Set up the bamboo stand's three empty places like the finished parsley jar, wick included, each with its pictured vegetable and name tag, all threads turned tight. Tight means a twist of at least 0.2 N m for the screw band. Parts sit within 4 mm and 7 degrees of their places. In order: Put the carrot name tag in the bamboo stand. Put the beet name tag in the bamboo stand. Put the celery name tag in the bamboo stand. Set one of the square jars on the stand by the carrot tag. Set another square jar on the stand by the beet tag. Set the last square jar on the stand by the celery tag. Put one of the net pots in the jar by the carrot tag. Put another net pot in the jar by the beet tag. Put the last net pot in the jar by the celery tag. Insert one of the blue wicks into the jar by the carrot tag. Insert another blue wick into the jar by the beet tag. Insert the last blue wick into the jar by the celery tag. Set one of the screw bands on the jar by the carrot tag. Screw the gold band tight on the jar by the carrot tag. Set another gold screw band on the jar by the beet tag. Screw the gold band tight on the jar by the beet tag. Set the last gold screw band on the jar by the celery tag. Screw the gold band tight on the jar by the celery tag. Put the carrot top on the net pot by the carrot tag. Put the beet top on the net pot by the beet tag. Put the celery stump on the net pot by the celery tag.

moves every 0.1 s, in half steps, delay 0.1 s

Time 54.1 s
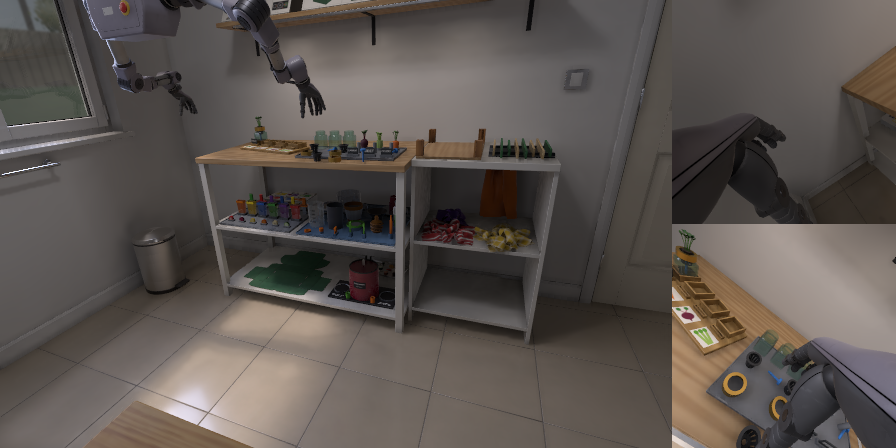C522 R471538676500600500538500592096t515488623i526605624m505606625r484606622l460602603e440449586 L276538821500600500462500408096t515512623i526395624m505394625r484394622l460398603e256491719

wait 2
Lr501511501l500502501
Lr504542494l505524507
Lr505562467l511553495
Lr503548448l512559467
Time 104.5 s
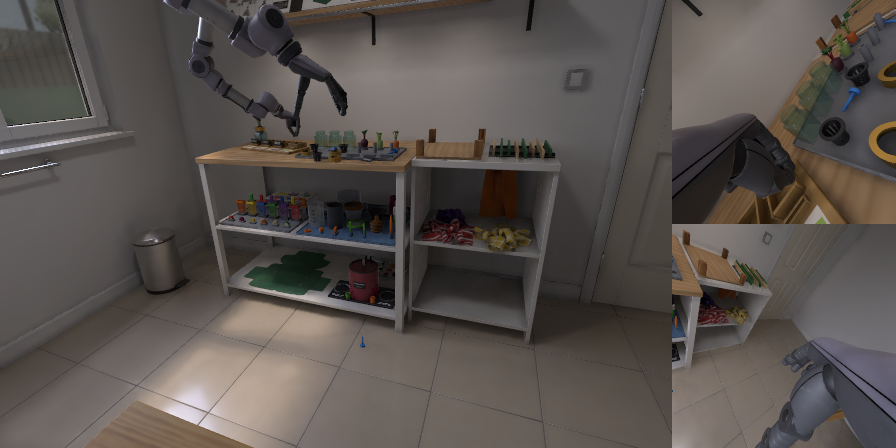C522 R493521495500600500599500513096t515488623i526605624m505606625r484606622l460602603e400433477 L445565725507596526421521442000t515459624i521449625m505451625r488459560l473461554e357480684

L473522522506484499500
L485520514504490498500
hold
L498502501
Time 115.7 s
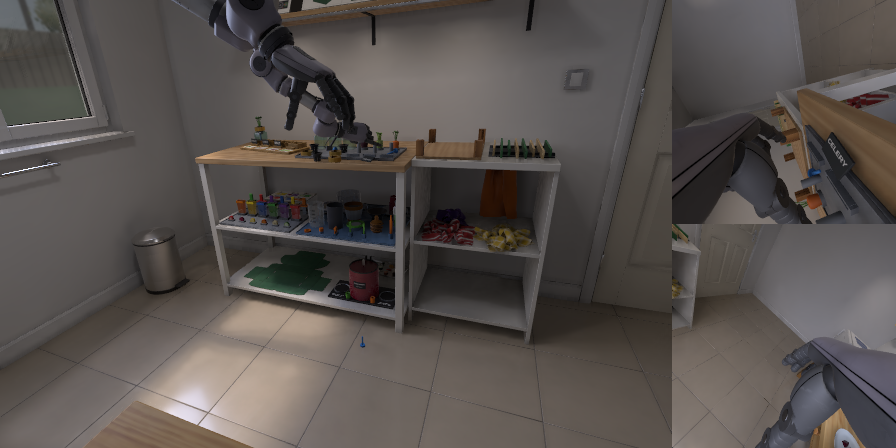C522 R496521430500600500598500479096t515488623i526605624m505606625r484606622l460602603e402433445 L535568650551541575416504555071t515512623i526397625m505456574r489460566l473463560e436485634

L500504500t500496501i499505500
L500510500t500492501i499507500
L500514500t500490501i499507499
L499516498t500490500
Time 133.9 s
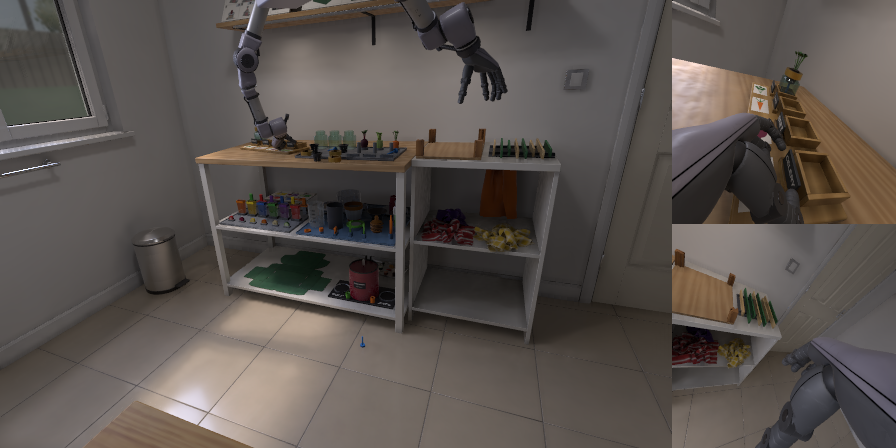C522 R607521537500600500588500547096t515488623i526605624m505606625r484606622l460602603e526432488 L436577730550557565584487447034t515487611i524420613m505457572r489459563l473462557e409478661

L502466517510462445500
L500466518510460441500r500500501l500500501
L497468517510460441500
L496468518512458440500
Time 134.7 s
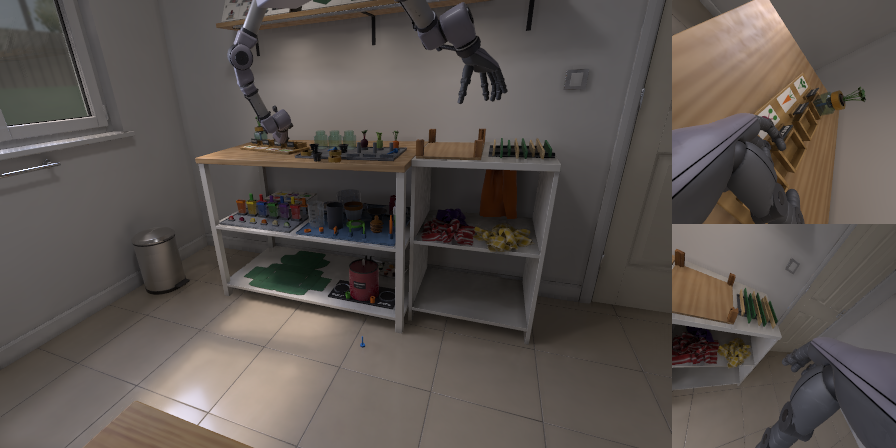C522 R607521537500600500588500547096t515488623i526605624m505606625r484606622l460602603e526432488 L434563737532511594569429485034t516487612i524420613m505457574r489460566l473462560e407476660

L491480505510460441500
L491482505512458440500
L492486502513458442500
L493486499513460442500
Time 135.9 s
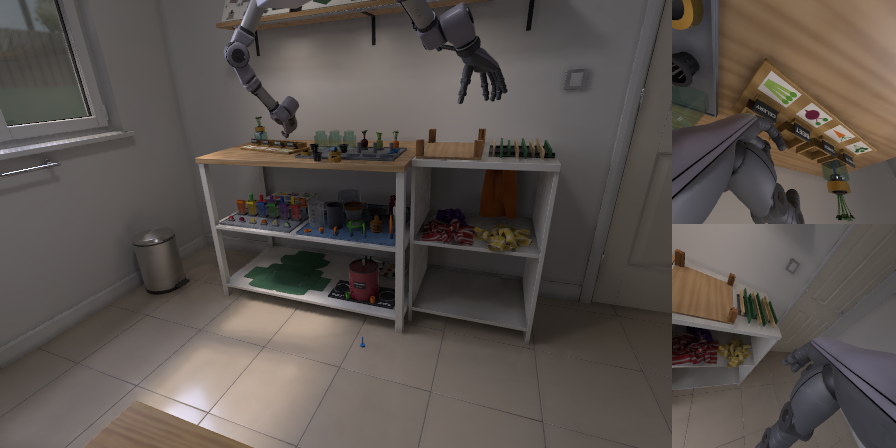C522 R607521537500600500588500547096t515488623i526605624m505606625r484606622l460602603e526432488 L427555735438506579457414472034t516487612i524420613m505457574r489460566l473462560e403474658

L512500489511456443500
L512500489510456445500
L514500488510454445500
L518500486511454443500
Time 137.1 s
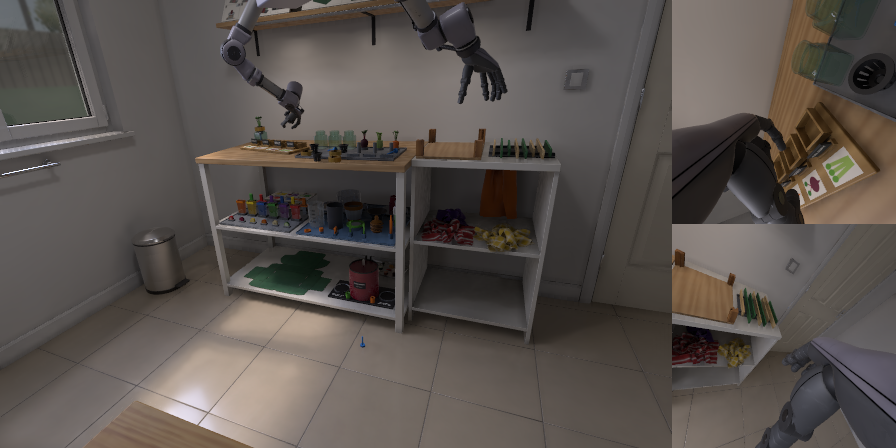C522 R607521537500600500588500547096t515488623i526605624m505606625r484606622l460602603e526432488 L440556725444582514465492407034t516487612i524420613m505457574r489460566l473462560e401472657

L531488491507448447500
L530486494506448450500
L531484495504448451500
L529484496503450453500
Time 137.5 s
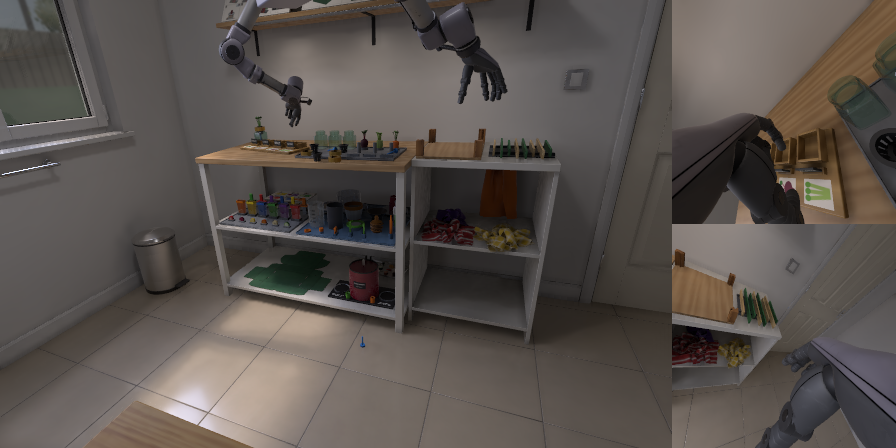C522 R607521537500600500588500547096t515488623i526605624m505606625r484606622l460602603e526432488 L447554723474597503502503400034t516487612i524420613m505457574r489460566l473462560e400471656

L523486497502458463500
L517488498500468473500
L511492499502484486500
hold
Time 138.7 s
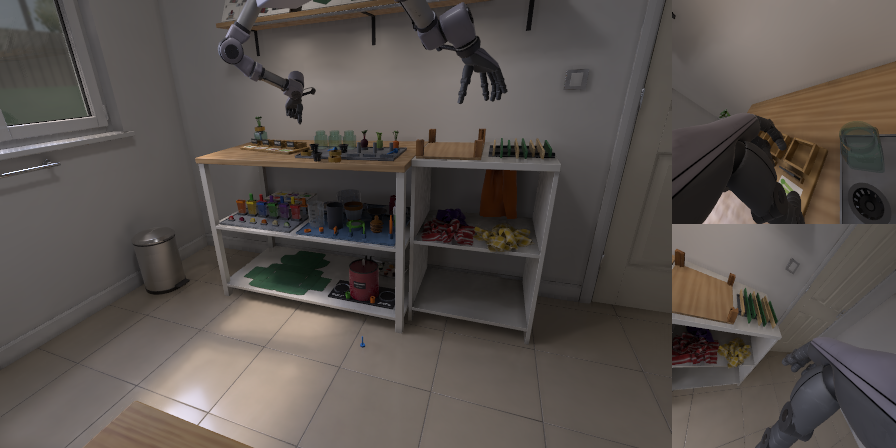C522 R607521537500600500588500547096t515488623i526605624m505606625r484606622l460602603e526432488 L453551723499600500530500405044t515493619i524411622m505457589r489460566l473462560e399470656

Lt501516501m500447526
Li500497500m500465508
Li500497499m500483499
Lt500501500m500492499
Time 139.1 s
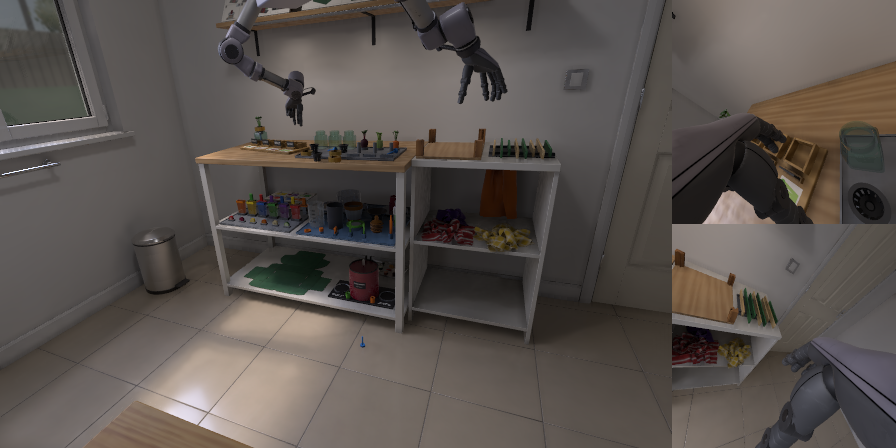C522 R607521537500600500588500547096t515488623i526605624m505606625r484606622l460602603e526432488 L453551723499600500530500405096t515511623i526397625m505402626r489460566l473462560e399470656

hold
Lm500499500
hold
L503500501t500498501i500499500m500503501
L514502506500496500500t500495501i500502499m500506500
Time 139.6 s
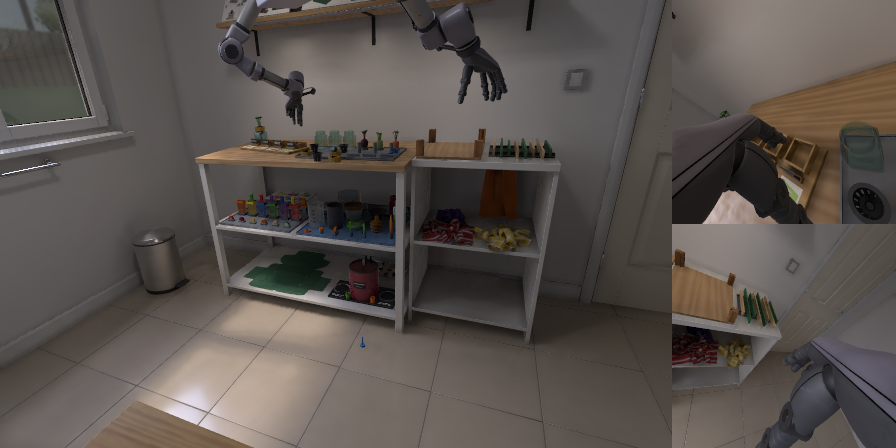C522 R607521537500600500588500547096t515488623i526605624m505606625r484606622l460602603e526432488 L453551723499600500530500405096t515512623i525399626m505394625r489460566l473462560e399470656

L532504515500490500500t500492501i499506499m500509500
L558508527500482500500t500490501i499508500m500510500
L578512535500478500500t500489501i499509500m500511500
L590514540500476500500t500492500i499505500m500505500
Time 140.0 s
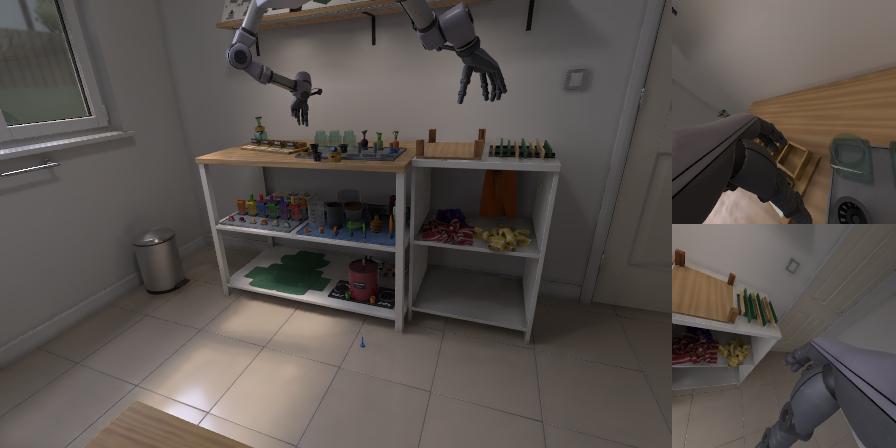C522 R607521537500600500588500547096t515488623i526605624m505606625r484606622l460602603e526433488 L462553726500600500539500408082t515503624i525406626m505405625r489460566l473462560e406476657

L584512538500476500500i500504500m500505500
L570510532500480500500t499498498i500502500
L546506519500486500500t499499500i500502500m500503500
L522504509t500498500i500501500m500501500
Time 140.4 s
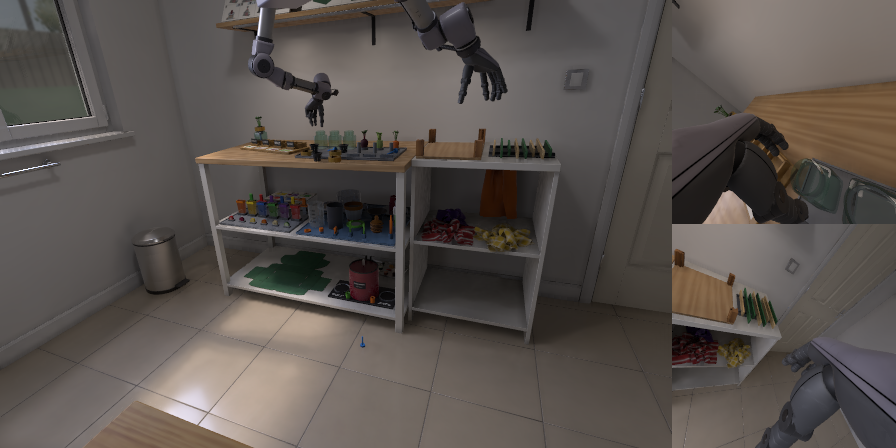C522 R607521537500600500588500547096t515488623i526605624m505606625r484606622l460602603e526433488 L478555733500600500552500415069t515496624i524412626m505412625r489460566l473462560e426485663

Lt500494500i500503500m500503500r500500499l500500499
Lt500499500i500501500m500501500r500500501l500501500
Ll500500501
Li500499500m500499500r500500501l500500501
hold
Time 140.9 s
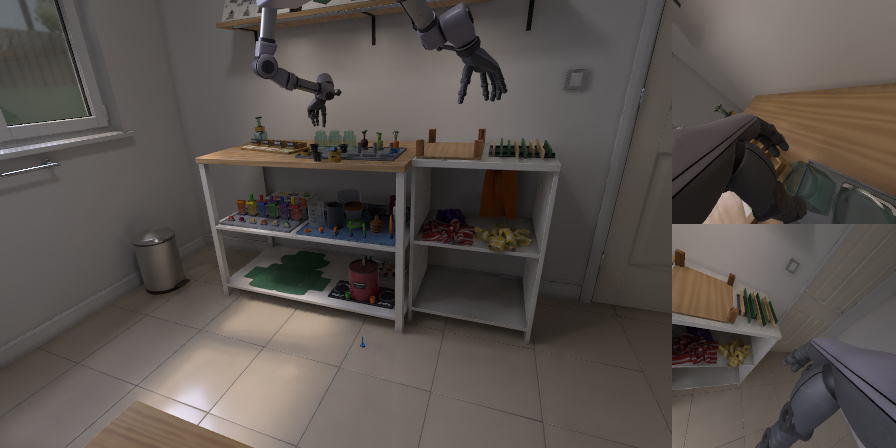C522 R607521537500600500588500547096t515488623i526605624m505606625r484606622l460602603e526433488 L479555734500600500554500416065t515494624i524413625m505413625r489460567l473463560e430486664

hold
L500518504t500497500i500503500m500504500
L498536505t500495500i500505500m500505500
L500546504t500495500m500505500
L500542500t500495500i500505500m500505500
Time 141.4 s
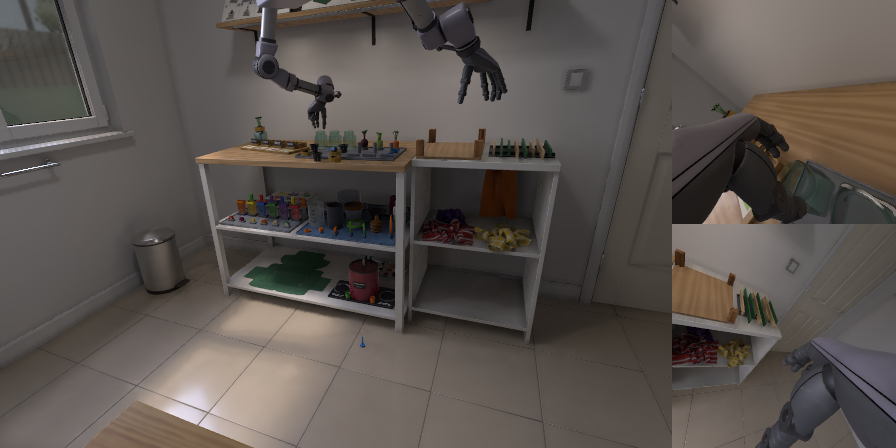C522 R607521537500600500588500547096t515488623i526605624m505606625r484606622l460602603e526432488 L479559735500600500554500416060t515492624i524416625m505416625r489460567l473463560e431487665

L500526500t500496500i500505500m500505500
Lt500496500i500505500m500505500
Lt500501500i500505500m500505500
L500500500i500505500m500505500
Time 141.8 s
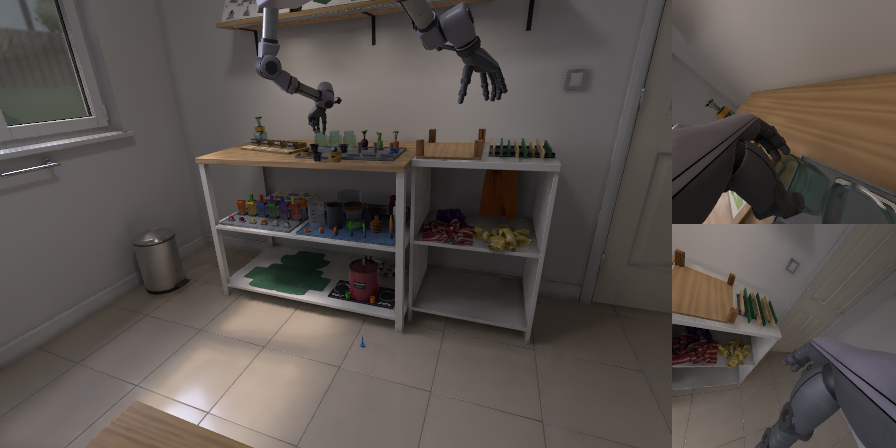C522 R607521537500600500588500547096t515488623i526605624m505606625r484606622l460602603e526432488 L479565735500600500554500416050t515487624i523422625m505422625r489460567l473463560e433487665

Li499505500m500505500
Li499505500m500500499
Lt500499500i500501500m500501500
Lt501489499i500503499m500504499r500500498l500500499
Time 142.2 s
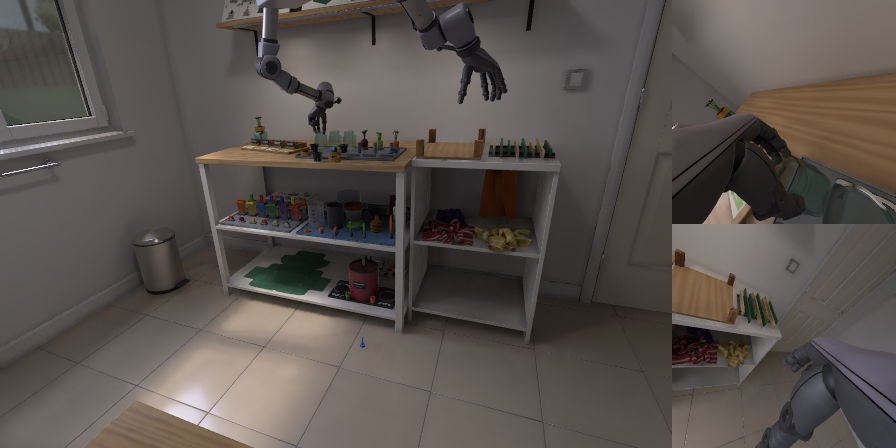C522 R607521537500600500588500547096t515488623i526605624m505606625r484606622l460602603e526433488 L479565735500600500554500416048t515489624i523427626m505426625r489460567l473463560e433487665

Lt501480498i499508498m500509498r500500497l500500497
Lt501475496i499512497m500512496r500500497
Lt501477496r500500497l500500497
Lt502476495i499513497m500514496r500500497
L500498500r500500497l500500498
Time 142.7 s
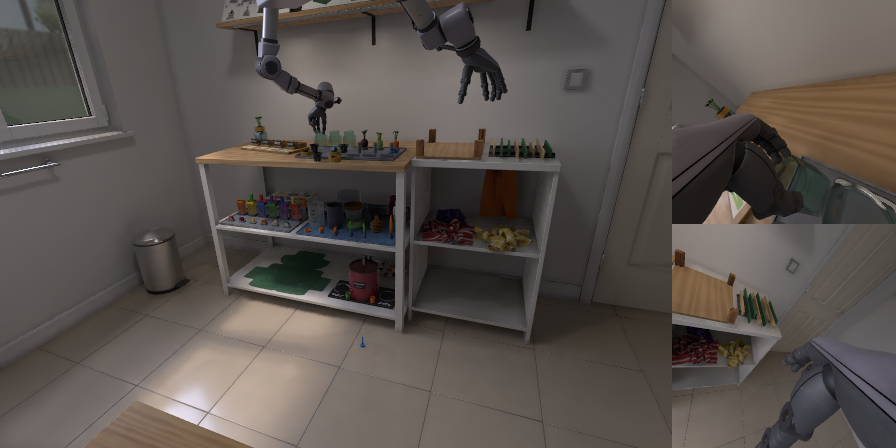C522 R607521537500600500588500547096t515488623i526605624m505606625r484606622l460602603e526432488 L479565735500600500554500416043t514486624i523428625m505427625r489460563l473463557e433487665

L498484501500498500500r500500497l500500498
L495470503500496500500
L485466510501492502500m500513496r500499497l500499498
L471468517501486502500
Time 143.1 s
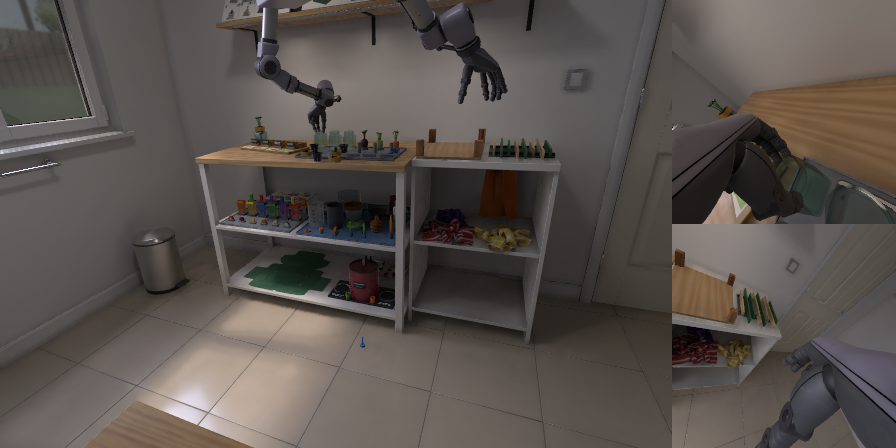C522 R607521537500600500588500547096t515488623i526605624m505606625r484606622l460602603e526432488 L479562735500600500555500416043t514486624i523428625m505427625r489460559l473463554e432487665

L450466530503474501500
L432464539505464502500r500499499l500499498
L418468546504454504500
L405476552504448504500
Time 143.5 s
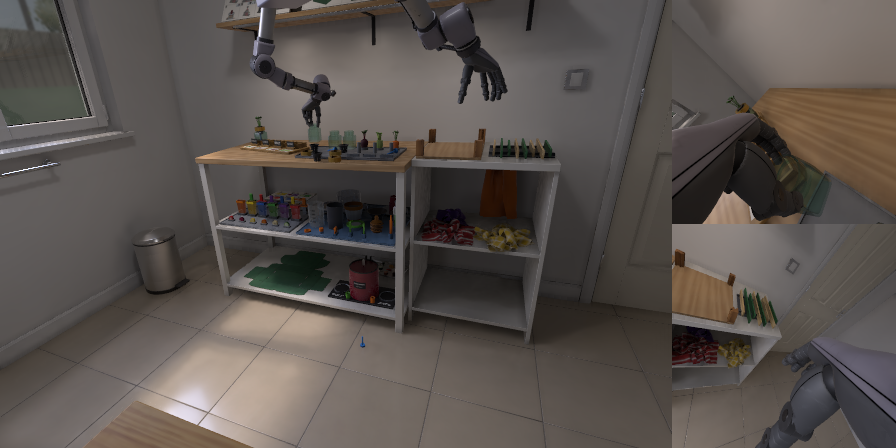C522 R607521537500600500588500547096t515488623i526605624m505606625r484606622l460602603e526432488 L469555741499600502568502427043t514486624i523428625m505427625r488459557l473461552e425485671

L397486559504444504500r500499499l500499499
L394492560505442506500
L391494564504440507500
L393496563504440507500
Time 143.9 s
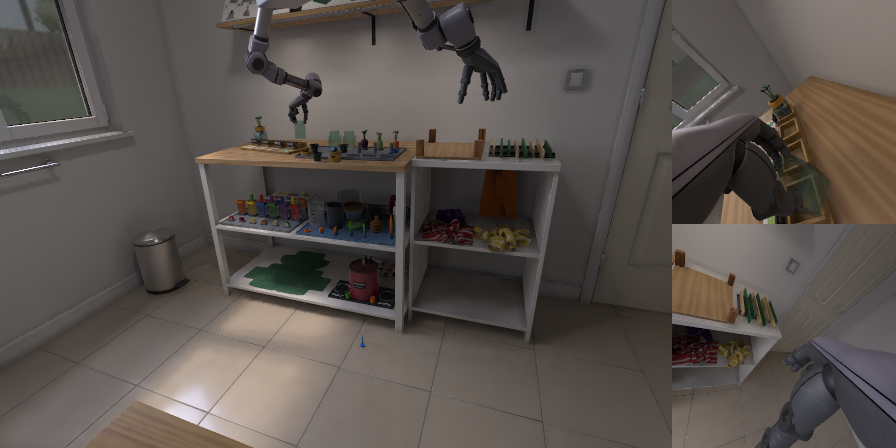C522 R607521537500600500588500547096t515488623i526605624m505606625r484606622l460602603e526432488 L445552754494600505593507464043t514486624i523428625m505427625r488457556l472460551e415476692

L391498564502440508500
L392498561502442508500
L399498558502446508500
L412498551501452506500
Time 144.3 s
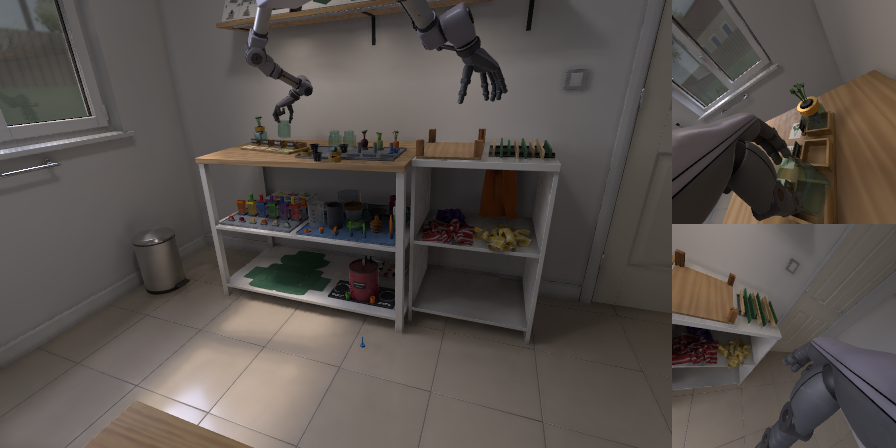C522 R607521537500600500588500547096t515488623i526605624m505606625r484606622l460602603e526432488 L425552765488599503599512501043t514486624i523428625m505427625r488457556l472460551e414470704

L433502541500462504500
L452504529500474504500
L477506512499488503500
L495504503501496502500
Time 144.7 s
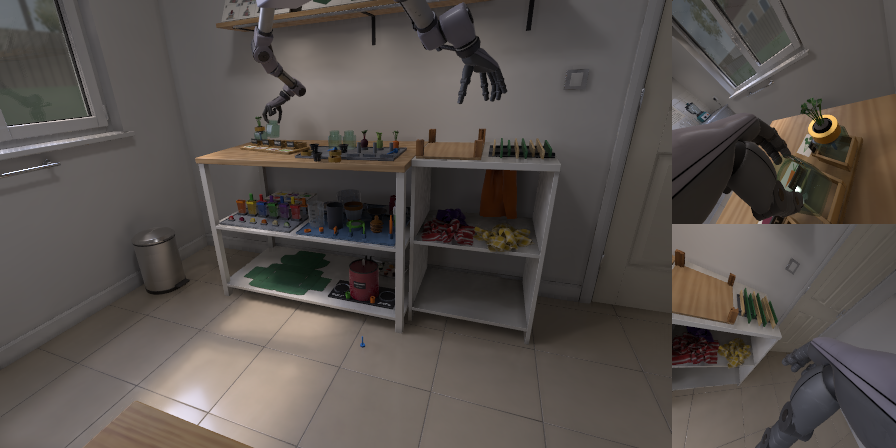C522 R607521537500600500588500547096t515488623i526605624m505606625r484606622l460602603e526432488 L410552774485599499595515529043t514486624i523428625m505427625r488457556l472460551e421467714

L500500500t504475496
hold
hold
hold
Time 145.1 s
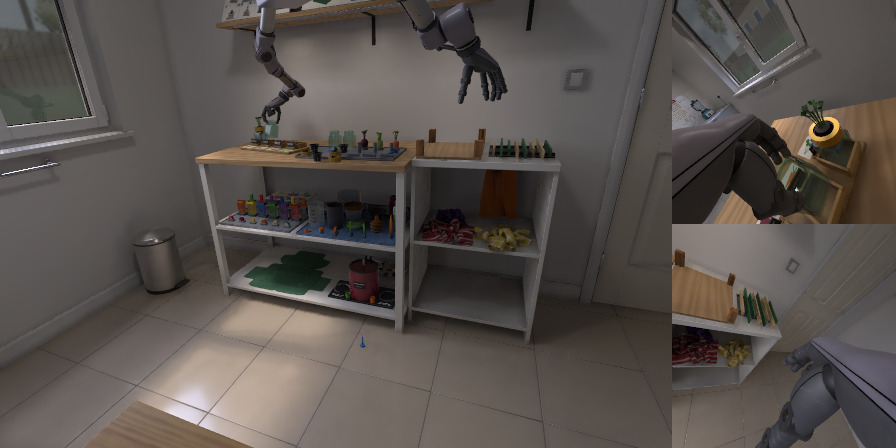C522 R607521537500600500588500547096t515488623i526605624m505606625r484606622l460602603e526432488 L409552774484599499594515531043t516486624i523428625m505428625r488457556l472460551e422467714

hold
L500506500t501475495
L497514499
L499520498
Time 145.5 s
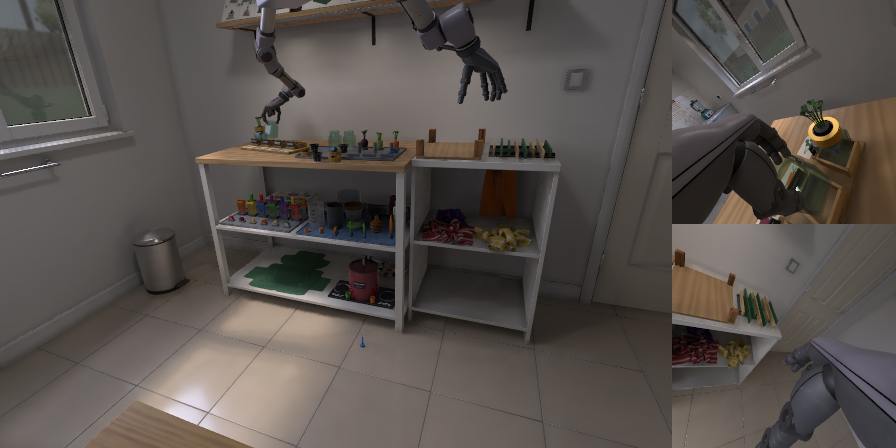C522 R607521537500600500588500547096t515488623i526605624m505606625r484606622l460602603e526433488 L409554774484599499594515531043t515486624i523428625m505428625r488457556l472460551e424468714

L500518500
L511510504
L515504504
L504506500502502490500
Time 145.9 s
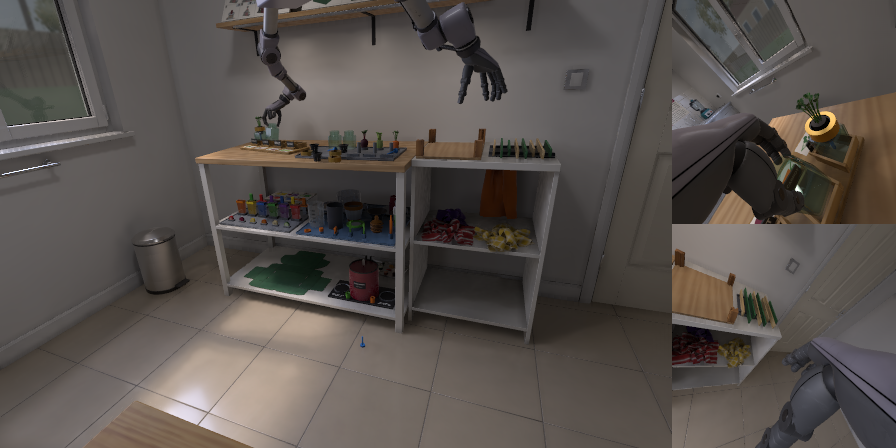C522 R607521537500600500588500547096t515488623i526605624m505606625r484606622l460602603e526433488 L411556774484599499594515531043t515486624i523428625m505428625r488457556l472460551e429470714

L488508499503502483500
L479508499503500479500
L484508499503500479500
L486508498502500486500
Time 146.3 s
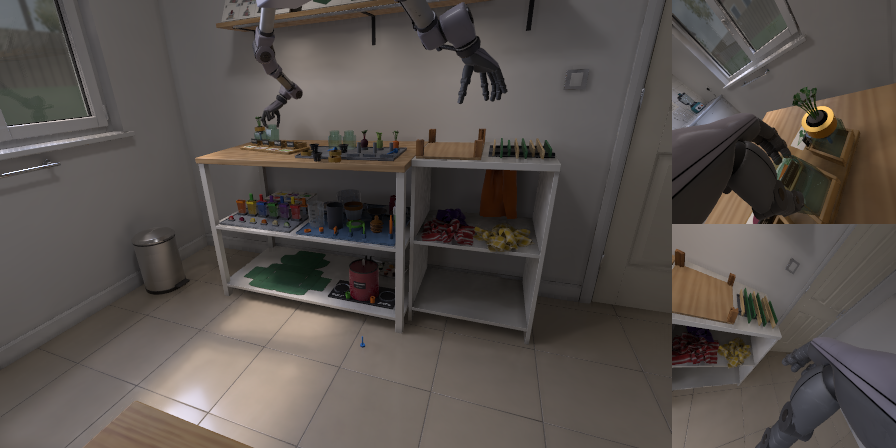C522 R607521537500600500588500547096t515488623i526605624m505606625r484606622l460602603e526432488 L408558774497600501595503530043t515486624i523428625m505428625r488457556l472460551e419466713

L491510500
L496520502
L498528501
L499520498
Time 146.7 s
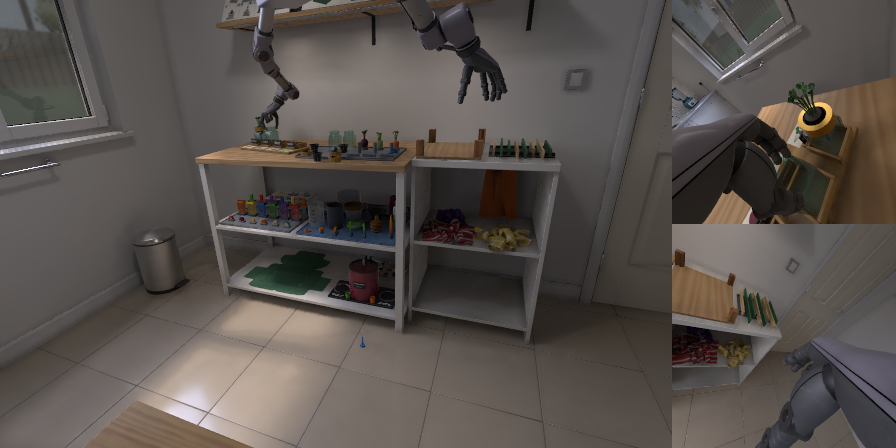C522 R607521537500600500588500547096t515488623i526605624m505606625r484606622l460602603e526433488 L407562774500600501595500530043t515486624i523428625m505428625r488457556l472460551e422468714

hold
L498500501
hold
hold
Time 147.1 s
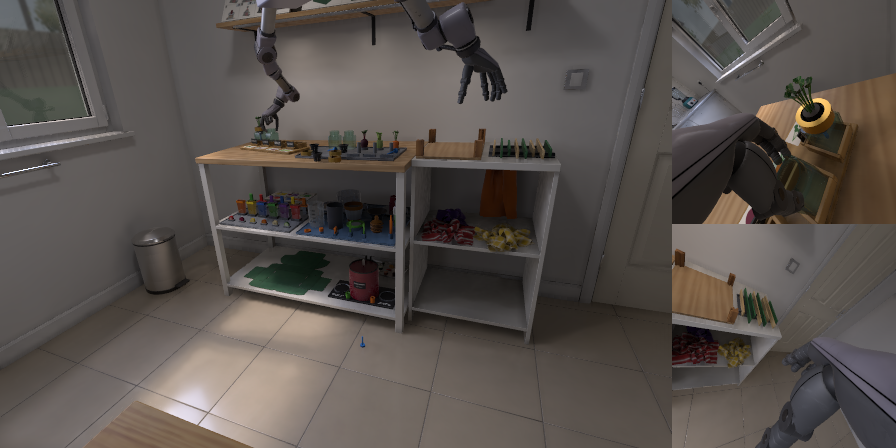C522 R607521537500600500588500547096t515488623i526605624m505606625r484606622l460602603e526433488 L407563774500600501595500530043t515486624i523428625m505428625r488457556l472460551e424468713

Lt501481497i499509498m500510497
L500498500t500494499i500503499m500503499
Lt500501500i500499500m500499500
hold
Li500499500m500499500
L500496500t501500500i500499500m500499500
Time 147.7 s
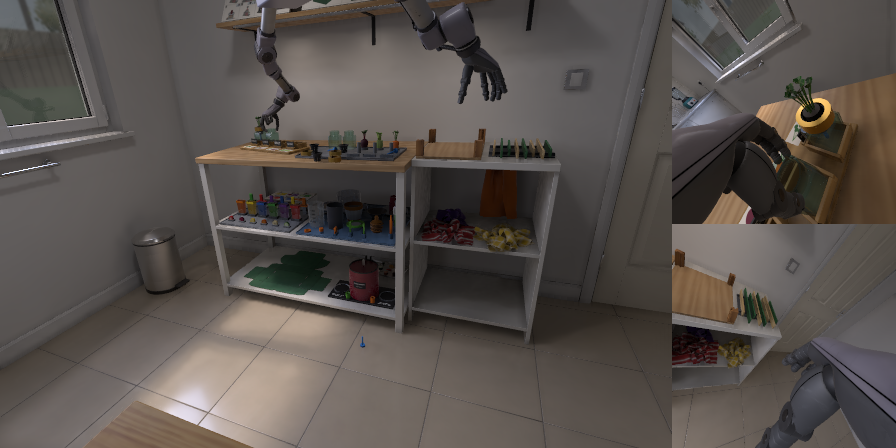C522 R607521537500600500588500547096t515488623i526605624m505606625r484606622l460602603e526433488 L407563774500600501595500530047t515489624i523427625m505426625r488457556l472460551e424468713

L500482500t500502500i500497500m500497500
L500468500t500505500i501492500m500492500r500501503l500501502
L505462497500504500500t500505500i501491500m500491500r500501505l500501504
L512466494499506498500t500499500i500497500m500497500r500501505l500501504
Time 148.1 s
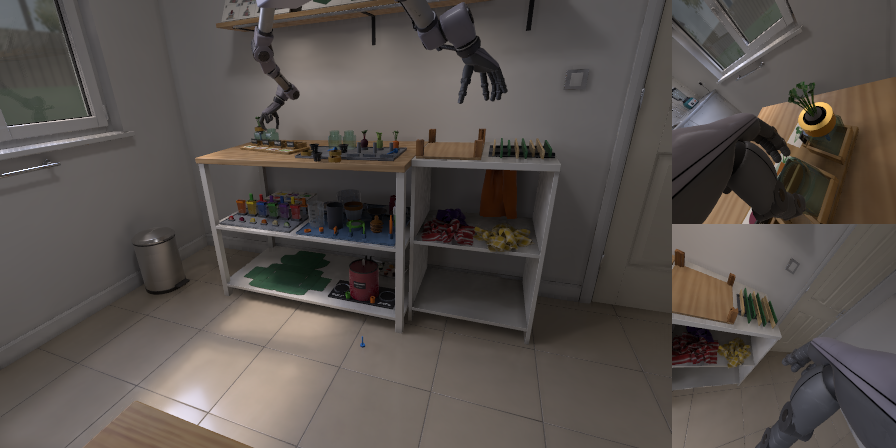C522 R607521537500600500588500547096t515488623i526605624m505606625r484606622l460602603e526432488 L407558774499600502595500530056t515492624i523421625m505420626r488458557l472461552e416464713

L528478484499514498500t499500500i500497500m500497500r500501506l500501505
L545488475500522500500t500503500i500495500m500495500r500501505l500501504
L572498461498532501500t500503500r500501504l500501504
L595500452497542499500t500501500
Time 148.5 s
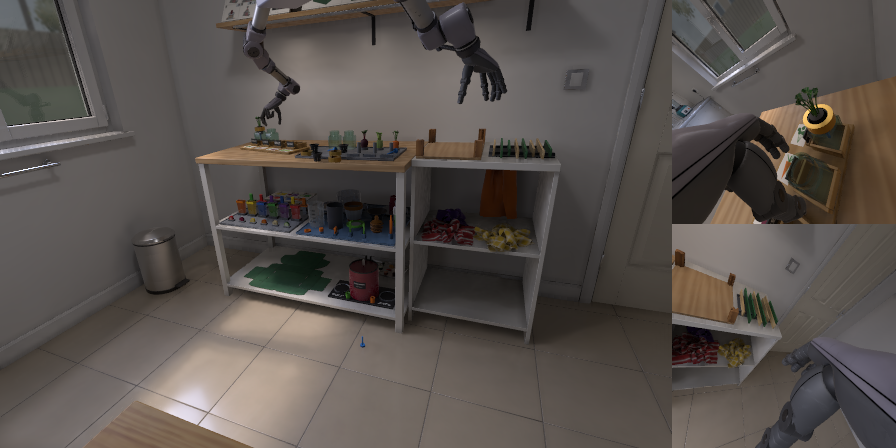C522 R607521537500600500588500547096t515488623i526605624m505606625r484606622l460602603e526432488 L412554771500600502598500521062t515493624i524416625m505415626r489459564l473462557e410462712

L607502446499550498500
L612502441500554500500
L613502440500552500500
L614502442500552500500
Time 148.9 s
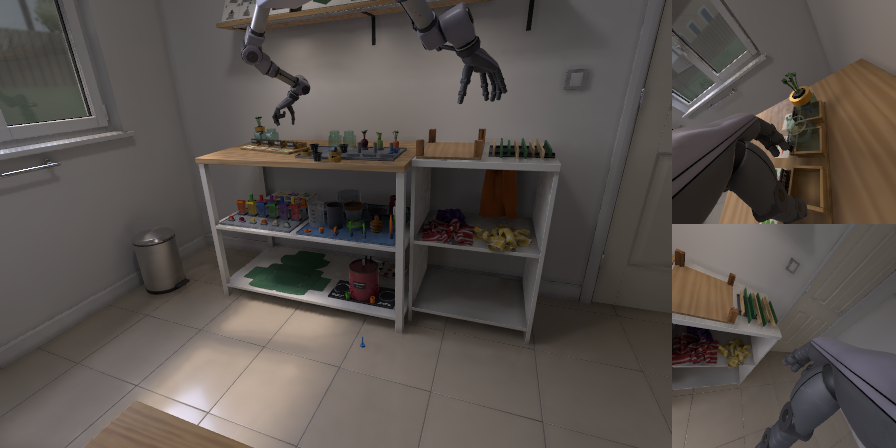C522 R607521537500600500588500547096t515488623i526605624m505606625r484606622l460602603e526433488 L433554760500600501599500487066t515494624i524413625m505413625r489460566l473462559e411470700

L614502442500554500500
L616504441499554498500
L614502442499554498500
L612502443500552500500
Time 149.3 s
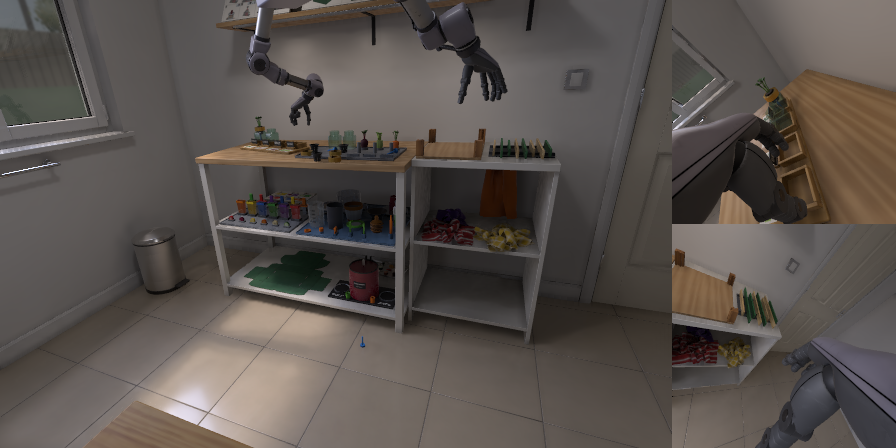C522 R607521537500600500588500547096t515488623i526605624m505606625r484606622l460602603e526433488 L460554747500600500585500447066t515494624i524413625m505413625r489460566l473462559e424483679

L615502440500554500500
L614502442500552500500
L607502446500550500500
L598502450500546500500
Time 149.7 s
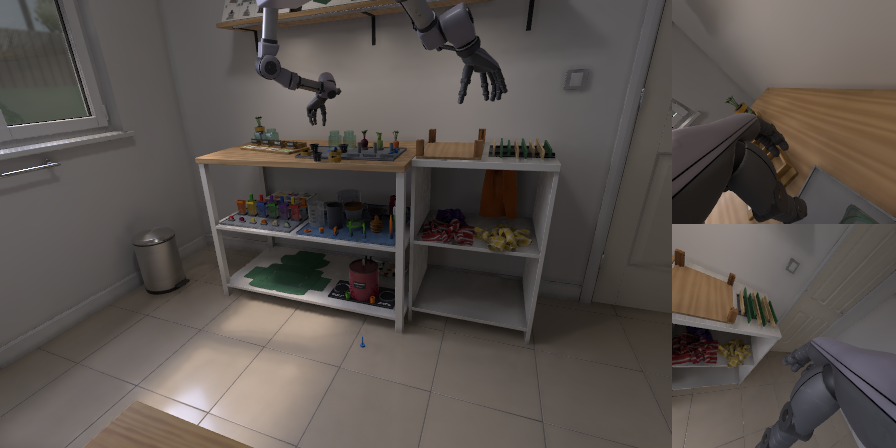C522 R607521537500600500588500547096t515488623i526605624m505606625r484606622l460602603e526433488 L481554736499600500562500422066t515494624i524413625m505413625r489460566l473462559e434487667

L574502460499536498500
L549502473499524498500
L523500488
hold
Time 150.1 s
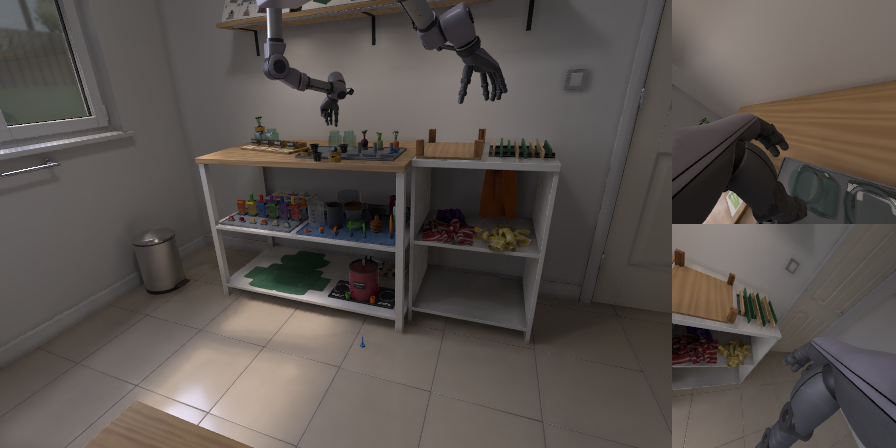C522 R607521537500600500588500547096t515488623i526605624m505606625r484606622l460602603e526433488 L497555727499600500539500408066t515494624i524413625m505413625r489460566l473462559e443488657

hold
hold
hold
hold
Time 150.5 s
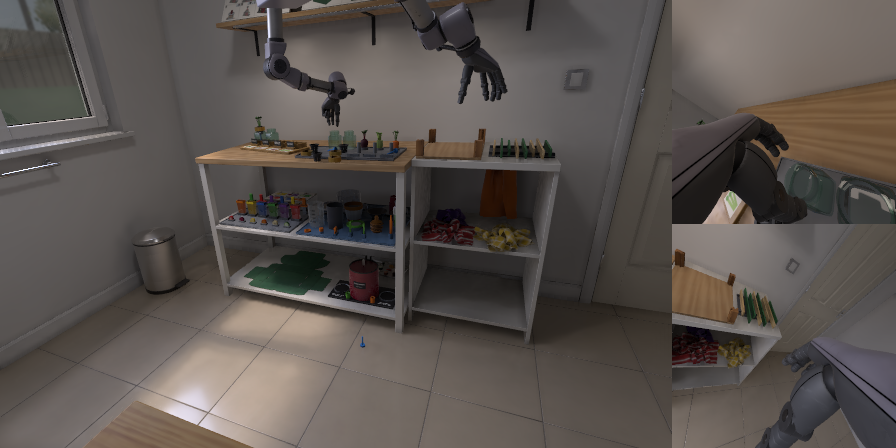C522 R607521537500600500588500547096t515488623i526605624m505606625r484606622l460602603e526433488 L498555727500600500538500408066t515494624i524413625m505413625r489460566l473462559e444488656

hold
L500520500502502499500t500496500i500504500m500504500
L500540500t500495500i499506500m500505500
L500550500t500495500m500505500
L500544500t500496500i499505500m500505500
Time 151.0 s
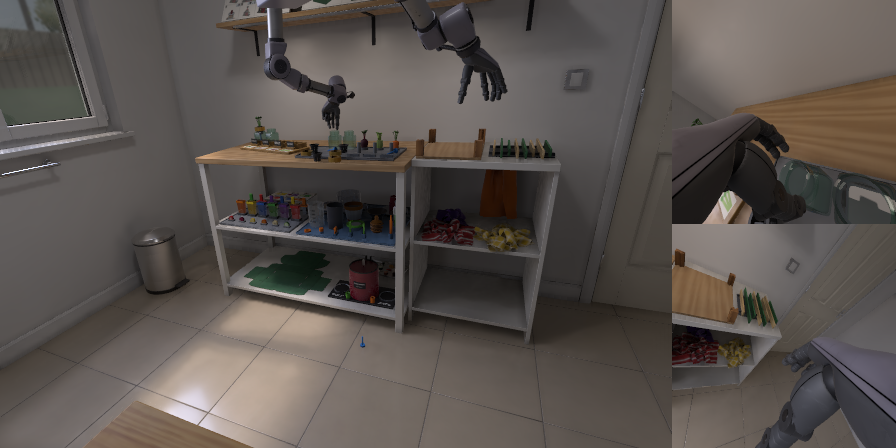C522 R607521537500600500588500547096t515488623i526605624m505606625r484606622l460602603e526432488 L498560727500600500538500407058t515490624i524418625m505417626r489460566l473462559e444488657

L500528500t500496500i500505500m500505500
Lt500496500i500505500m500505500
Lt500496500i500505500m500505500
Lt500501500i500505500m500505500
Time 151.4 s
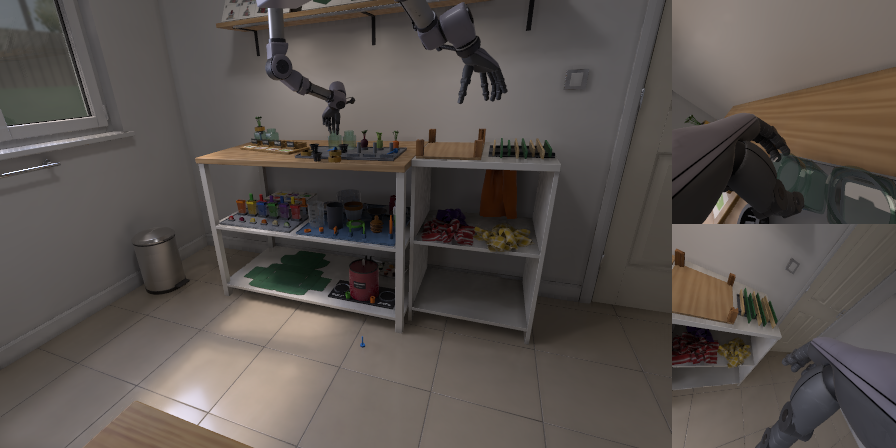C522 R607521537500600500588500547096t515488623i526605624m505606625r484606622l460602603e526432488 L498565727500600500538500407048t515486625i523424625m505423626r489460566l473462559e445489658

Li500505500m500506500
Lt500494499i500501500m500502499
Lt501483498i500503499m500504498r500500498l500500498
Lt502474495i499507498m500508497r500500497
Li499510498m500510497r500500497l500500497
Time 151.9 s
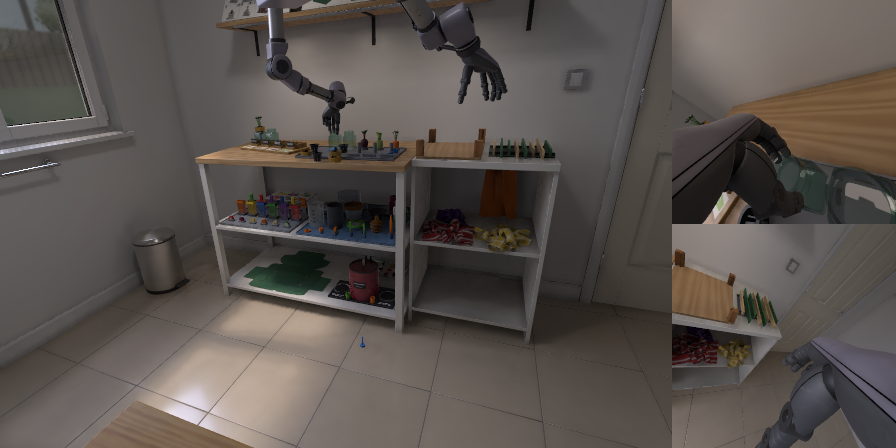C522 R607521537500600500588500547096t515488623i526605624m505606625r484606622l460602603e526433488 L498565727500600500538500407045t515486624i523426625m505425625r489460565l473462559e445489658

Lt502477496i499513498m500513497r500500497
Lr500500497l500500498
Lt502477495m500513496r500500497l500500498
L500498500t502476495r500499497l500500498
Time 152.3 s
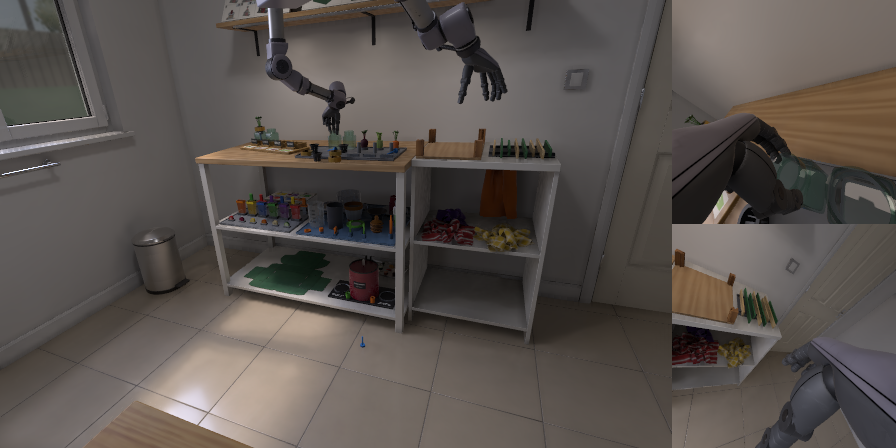C522 R607521537500600500588500547096t515488623i526605624m505606625r484606622l460602603e526432488 L498565727500600500538500407043t515484624i523426625m505425625r489460561l473462556e445489658

L496484502
L493470504r500499498l500499498
L479470511500502500500
L462476517503504501500r500499498l500499498
